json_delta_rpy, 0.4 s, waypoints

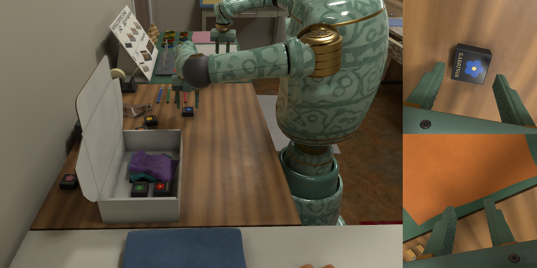R 418 -368 113, 0 -1 -100, -100 1 0, 35. L 497 11 44, 0 1 -100, -97 -25 0, 60. Base. Camera 224 1051 648, 17 -81 -57, -98 -20 0

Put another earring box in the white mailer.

{"right": {"position": {"x": 0.2, "y": 0.4, "z": -0.2}}, "left": {"position": {"x": 0.0, "y": 0.8, "z": -24.4}, "rotation": {"roll": -0.2, "pitch": -0.3, "yaw": -0.1}, "grip": 0.54}, "base": {"forward": 0.3, "left": 0.3, "turn_left": 0.0}}
